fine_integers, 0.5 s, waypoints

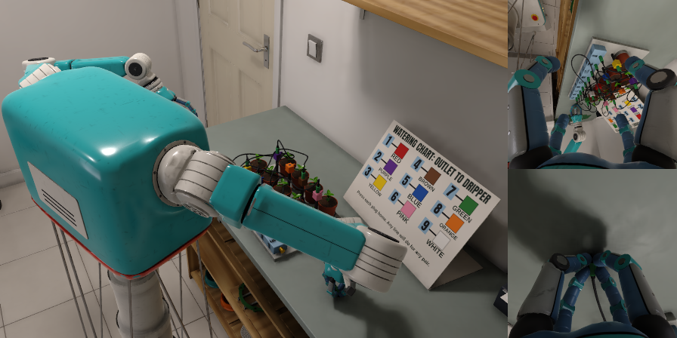R 343 -402 16, 2 1 -100, -1 100 1, 11, tips 0 -11 123, 10 0 122, 0 14 123, -14 0 123. L 395 254 238, 22 -49 -84, 74 65 -18, 99, tips 0 56 123, 56 0 123, 0 -56 123, -56 0 124. Base. Camera -406 -787 1003, 60 54 -59, 67 -74 0
34302,-40201,1631,-176,31247,165,1110,0,-1079,12296,1013,0,12243,0,1371,12319,-1352,0,12313,39467,25423,23780,10405,24603,-5292,9905,0,5639,12333,5604,0,12348,0,-5606,12339,-5613,0,12359,0,0,0

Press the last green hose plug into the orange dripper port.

39709,-44734,1604,-6912,30474,61,0,0,-724,12146,701,100,12034,-150,671,11919,-658,100,11917,39466,25428,23776,10406,24607,-5293,9953,0,5603,12317,5588,0,12328,0,-5597,12319,-5576,0,12340,-3,-2,1
